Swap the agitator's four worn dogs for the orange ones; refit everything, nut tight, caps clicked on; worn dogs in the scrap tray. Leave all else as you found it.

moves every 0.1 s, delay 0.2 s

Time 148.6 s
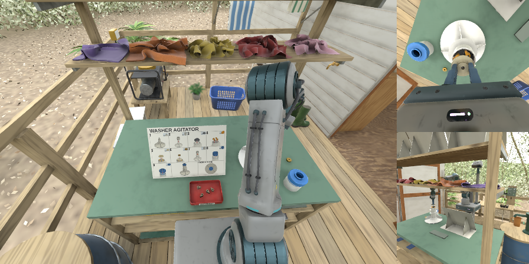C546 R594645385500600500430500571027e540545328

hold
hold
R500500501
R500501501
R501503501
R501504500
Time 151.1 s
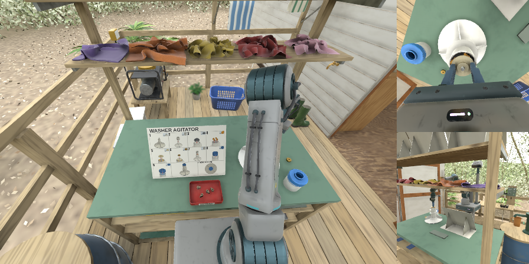C546 R594651386500600500430500571045e541548331

hold
R501492500
R501481500
R511479500
R525485500500502500500
R540495501499504500500
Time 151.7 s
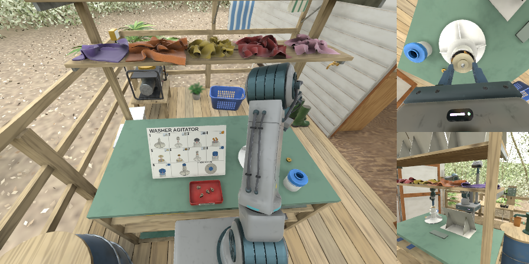C546 R594646386500600501430500571045e541547329

R549503501499505500500
R551514501500506500500
R548525501501506500500
R542536500500506500500
R535542501500506500500
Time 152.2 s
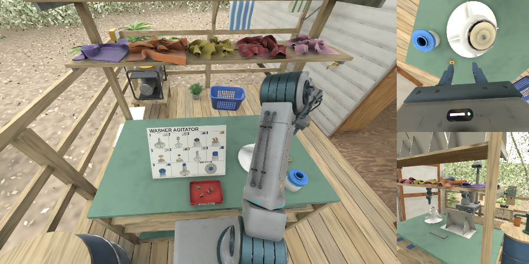C546 R617647386500600500436500577045e552553334

R531546501500506499500
R529548500501506499500
R525550500501506499500e522538513
R521551500500506500500e520540512
R517552500500505500500e519540510
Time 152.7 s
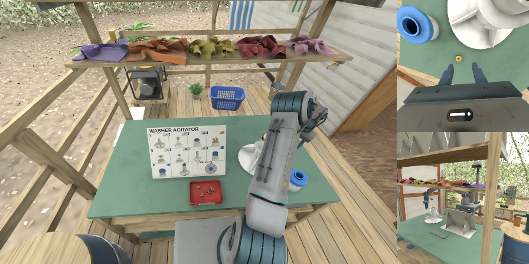C546 R634671386500600500445500583045e568570341

R515551500500505500500
R511545500501505499500
R506534500
R503520500
R501508500500500500500
